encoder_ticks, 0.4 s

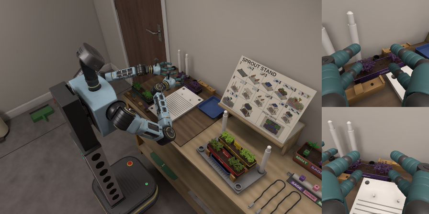R joints 37 22 -54 111 -17 -60 147, 602 -18 219, 96 20 -20, 21 -98 1, 47, tips 19 -32 130, 19 31 131, -19 31 131, -19 -31 131. L joints 31 38 -40 103 15 -27 124, 650 127 189, 89 -41 -19, -42 -91 0, 46, tips 19 31 131, 19 -31 131, -19 -31 131, -19 31 131. Torso joints 643. Base. Camera -225 -1058 1254, 38 61 -70, 79 -61 -10
2470,2297,1430,3306,1853,1361,3722,47,19,-32,130,19,31,131,-19,31,131,-19,-31,131,2400,2483,1597,3218,2215,1739,3455,46,19,31,131,19,-31,131,-19,-31,131,-19,31,131,643,0,0,2048

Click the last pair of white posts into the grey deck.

2469,2299,1430,3307,1854,1362,3723,47,19,-32,130,19,31,131,-19,31,131,-19,-32,131,2400,2481,1597,3218,2213,1737,3454,46,19,31,131,19,-31,131,-19,-31,131,-19,31,131,643,21,81,2048
